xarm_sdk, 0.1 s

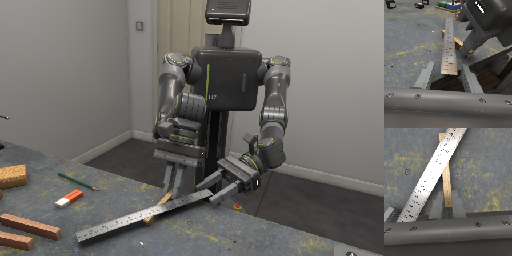R 735 -282 19, 36 -22 -91, -52 -86 0, 12. L 746 -196 20, 39 -87 -31, -91 -41 0, 48. Camera 1309 -327 399, -93 14 -35, 13 99 5
right.set_servo_cartesian([735.3, -282.1, 19.3, -179.9, -25.0, -31.2])
right.set_gripper_position(95)
left.set_servo_cartesian([746.4, -196.1, 20.0, 179.9, -72.0, -65.8])
left.set_gripper_position(370)

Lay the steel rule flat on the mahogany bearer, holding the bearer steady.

right.set_servo_cartesian([735.6, -282.6, 17.1, -180.0, -25.0, -31.2])
right.set_gripper_position(85)
left.set_servo_cartesian([746.7, -196.1, 19.9, 179.9, -72.0, -65.8])
